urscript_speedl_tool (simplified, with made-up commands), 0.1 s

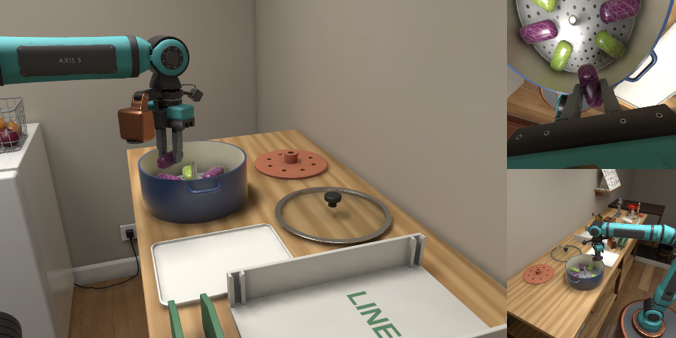R -200 365 939, -4 100 -8, 89 0 -46, 30. Camera 1381, -1 39 92, 100 2 0

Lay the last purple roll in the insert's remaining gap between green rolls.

speedl(in_tool([0.000, 0.000, 0.000, 0.00, 0.00, 0.00]), a=5)
rq_move(189)
